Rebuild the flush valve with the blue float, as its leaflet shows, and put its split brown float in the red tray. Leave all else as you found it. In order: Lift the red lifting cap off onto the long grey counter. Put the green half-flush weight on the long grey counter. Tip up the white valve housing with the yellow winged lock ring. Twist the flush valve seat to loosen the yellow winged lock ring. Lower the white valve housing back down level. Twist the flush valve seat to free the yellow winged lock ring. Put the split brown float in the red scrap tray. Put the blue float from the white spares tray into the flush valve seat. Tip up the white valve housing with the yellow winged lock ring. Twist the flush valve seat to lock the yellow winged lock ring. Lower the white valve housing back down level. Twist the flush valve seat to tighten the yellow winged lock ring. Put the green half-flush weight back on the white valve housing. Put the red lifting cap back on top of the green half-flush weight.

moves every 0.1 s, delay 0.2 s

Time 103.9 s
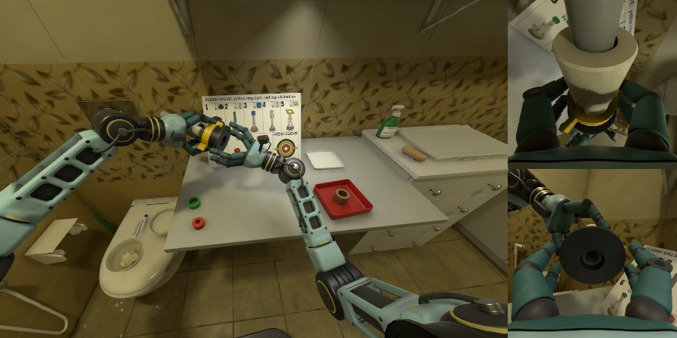C543 R481569360410473533539477589097t519444631i519557632m481556631r481443632e554615275 L466566366561544566534410527042t518530630i519472631m481457631r481544631e395568268 E489541

Rt499500500i500499500m500498500r500501500
Rt500505501i500492501m500489501r500508501
Rt500510501i500484501m500481501r500517501
R501499499495498502500t500513501i500481501m500478501r500520501
R500499499484495505500 L501499499501500500500
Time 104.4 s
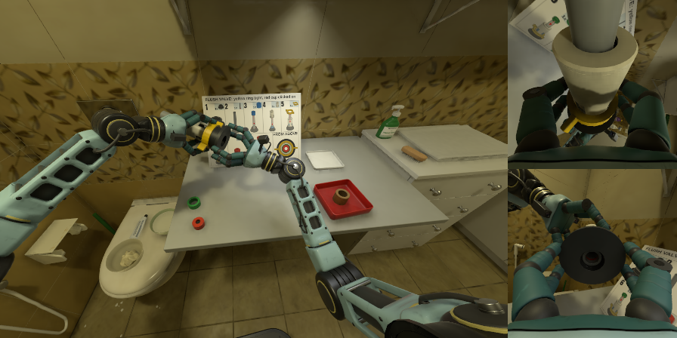C543 R481569360410473533539477589082t519451631i519549632m481550631r481450632e554615275 L466565365561544566535410527042t518530630i519472631m481456631r481544631e395567268 E489541

R500499499470491510500 L501499499502501499500
R500499498455487516500e497500500 L501499498504501499500
R500499498444484520500m500479500 L501499498505501498500
R500499498438482522500 L501499498505501498500
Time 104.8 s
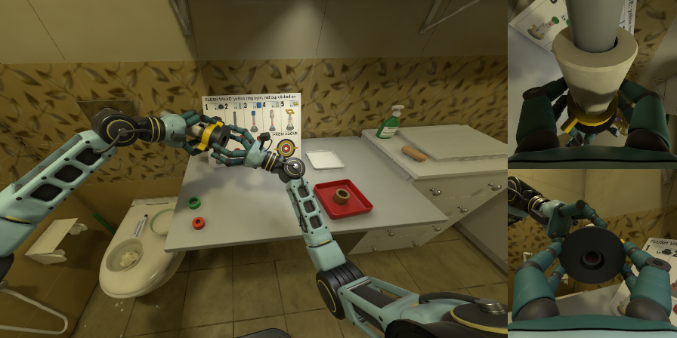C543 R481569360409473533533503594081t519451632i519549632m481549632r481451632e554615276 L466565366562542566534410526042t518530630i519472631m481456631r481544631e395568267 E489541

R500499499435481523500 L500499499505501498500
R500499499434480523500e496499501 L501499499505502498500
R500499499434480524500 L501499499505502498500
R500499498434480524500 L501499499505502498500
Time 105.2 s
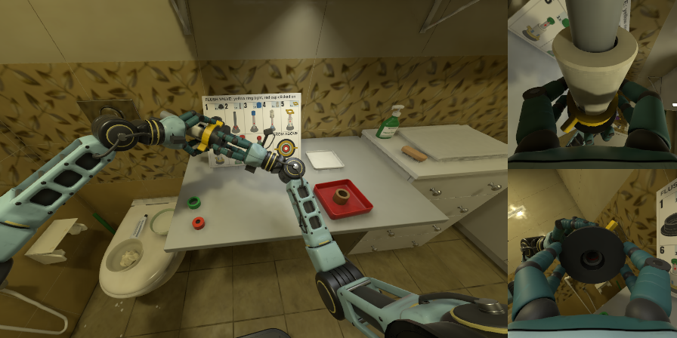C543 R481569360409473533504573569081t519452632i519549632m481550632r481451632e554615275 L466565365564537568533408520042t518530630i519472631m481456631r481544631e394570266 E489541

R500499498434480524500 L501499499505501498500
R500499498434480524500 L501499499505501498500
R500499498434480523500e497499500 L501499499505501498500
R500499498434480523500 L501499499505501498500
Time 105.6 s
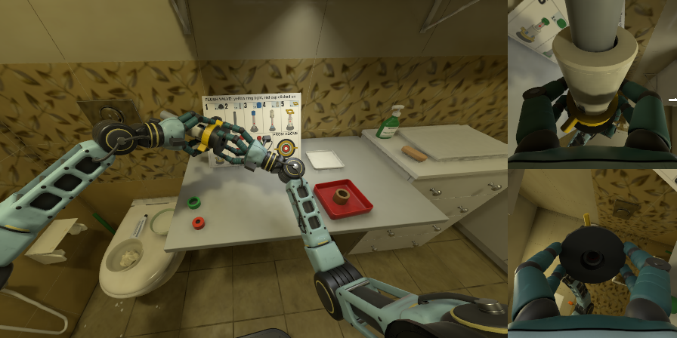C543 R481569360409473533476596513081t519452632i519549632m481549632r481451632e553615275 L466565365565533568531406516042t518530630i519472631m481456631r481544631e394571265 E489541

R500498499434480523500 L501499499505501498500
R500499499433480524500 L501499499505501498500
R500498499433480524500e495500500 L501499500506501498500
R500499498434480524500 L501499500506501498500
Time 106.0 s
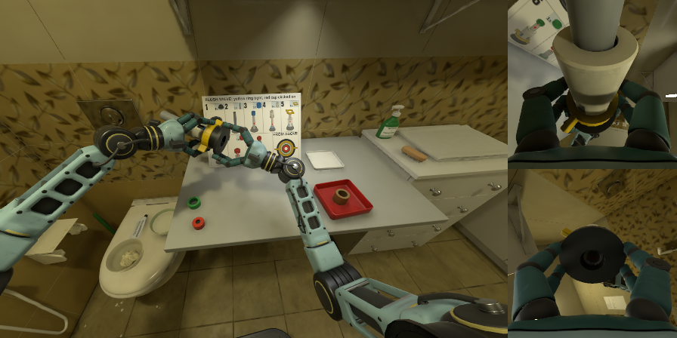C543 R481570360409473533459572445081t519451632i519549632m481549632r481451632e553615275 L466565365567528569530405510042t518530630i519472631m481457631r481544631e394573264 E489541

R500498498434480523500 L501499499505501498500
R500499498434480523500 L501500499505502498500
R501498498434480523500e495499500 L501499499505502498500
R501499499434480524500 L501500499505502498500
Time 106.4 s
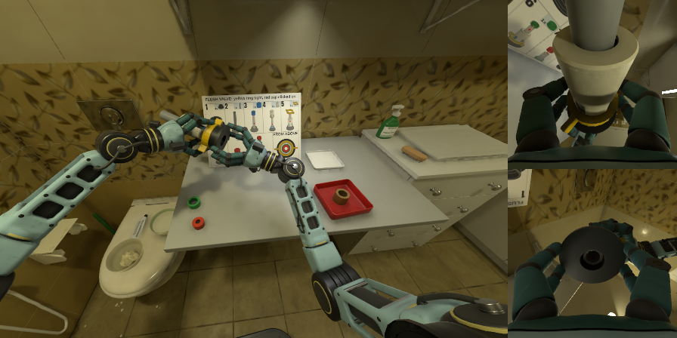C543 R481569360409474533464508407081t519451632i519549632m481549632r481451632e552615275 L466565365568523569528404505042t518530630i519472631m481457631r481544631e394575263 E489541

R500498499434481524500 L501499499505501498500
R500499499434481524500 L501499499505501498500
R501499499434480524500 L501499499505501498500
R501499499434480524500e494499500 L501500499505501498500
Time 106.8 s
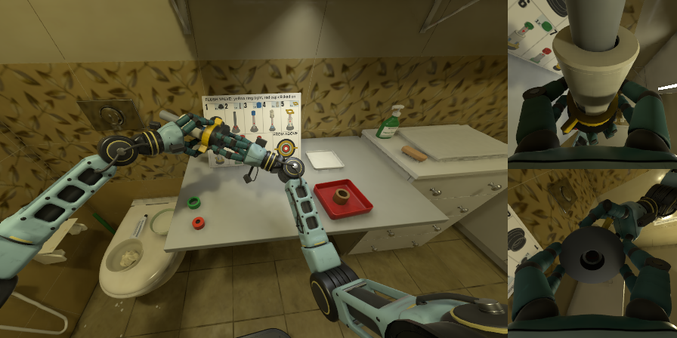C543 R481569360409474533489439422081t519451632i519549632m481549632r481451632e550615275 L466565366570519569526404499042t518530630i519472631m481457631r481544631e394577262 E489541

R501499499434480524500 L501499499506501498500
R500499499434481524500 L501499499505502498500
R500499499436481523500 L501499498505502498500t500485497i499528490m499543489r499457489
R500498499440483522500e492499499 L501499498505502498500
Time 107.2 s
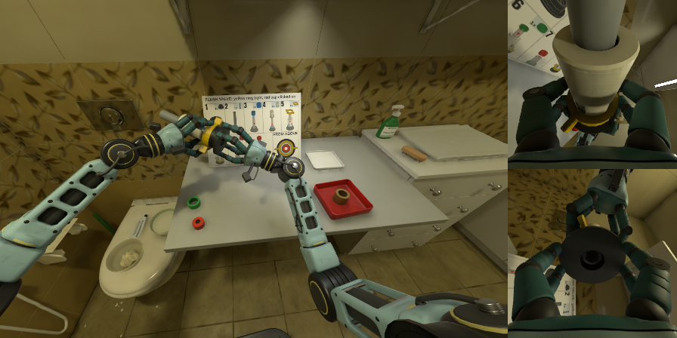C543 R481569360409474533520404480081t519451632i519549632m481549632r481451632e549615274 L466565366571514569525403494042t518530631i519472631m481457631r481544631e394579262 E489541

R501499499446484520500 L501499498505501498500
R501499499453487517500
R501499499460489515500 L501499498504501498500
R500499499466491512500
